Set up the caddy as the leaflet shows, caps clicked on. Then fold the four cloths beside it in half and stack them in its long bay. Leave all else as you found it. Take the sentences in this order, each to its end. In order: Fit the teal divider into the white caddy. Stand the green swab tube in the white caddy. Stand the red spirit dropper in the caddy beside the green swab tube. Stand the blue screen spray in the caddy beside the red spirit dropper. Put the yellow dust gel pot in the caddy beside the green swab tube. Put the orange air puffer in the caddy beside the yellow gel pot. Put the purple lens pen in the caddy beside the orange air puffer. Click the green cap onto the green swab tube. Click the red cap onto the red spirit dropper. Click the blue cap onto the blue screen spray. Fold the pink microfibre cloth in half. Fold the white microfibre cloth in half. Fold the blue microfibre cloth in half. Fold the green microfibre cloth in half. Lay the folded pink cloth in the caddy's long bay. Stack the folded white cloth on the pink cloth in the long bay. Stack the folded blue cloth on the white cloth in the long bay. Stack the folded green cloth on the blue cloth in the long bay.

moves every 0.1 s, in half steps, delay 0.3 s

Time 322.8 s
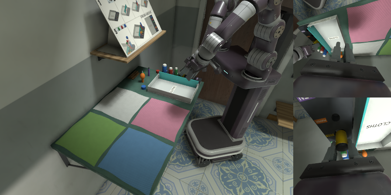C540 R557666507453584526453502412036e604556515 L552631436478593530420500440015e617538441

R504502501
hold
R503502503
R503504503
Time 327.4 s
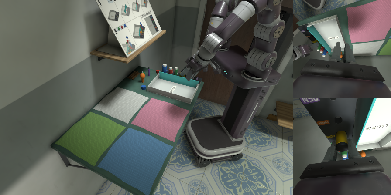C540 R558667507451584523457500410036e606556517 L551631436478593530420500440015e617538441

R494502498
R492502499
R489502501
R489504501
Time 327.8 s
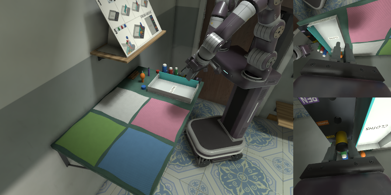C540 R558667507451584524457500410036e606556516 L552631436478593530420500440015e617538441

hold
R493502502
R495502502
R499502502497500501500
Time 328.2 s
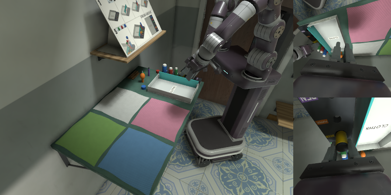C540 R558667507452584524457501410036e605556516 L552631436478593530420500440015e617538441

R501504503497502501500
R503504503
hold
R504502501
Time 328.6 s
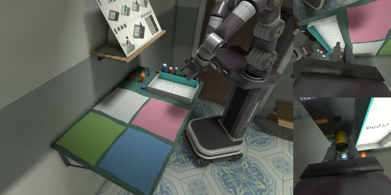C540 R557667507451584523457500410036e606556517 L551631436478593530420500440015e617538441

R503504503
R501504503500502500500
R501502503500504500500
R501502504
R501504503
